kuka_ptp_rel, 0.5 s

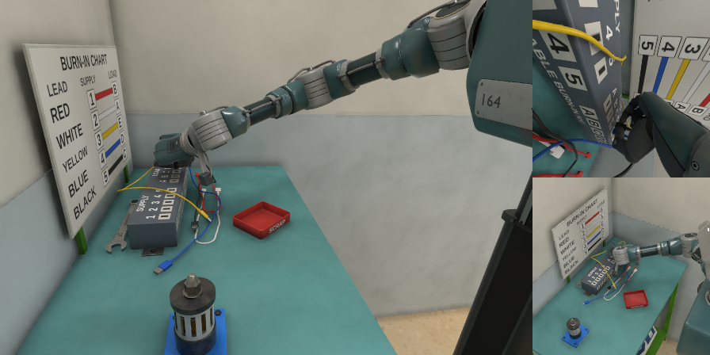R joints 53 53 -71 85 7 -73 29, 618 -435 896, -1 -80 -60, 100 0 -3, 2, tips 18 34 107, 18 57 109, 7 46 62, -10 43 56, -22 42 51. Torso joints 737. Base. Camera 516 367 1194, -17 -91 -39, -98 17 4

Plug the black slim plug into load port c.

PTP_REL {A1 -0.33, A2 -0.30, A3 -0.08, A4 -0.59, A5 -0.33, A6 0.41, A7 0.33}
GRIP(0.4)
SET_thumb({thumb_x 1.1, thumb_y 0.3, thumb_z -0.9})
SET_index({index_x 0.6, index_y -1.8, index_z -2.1})
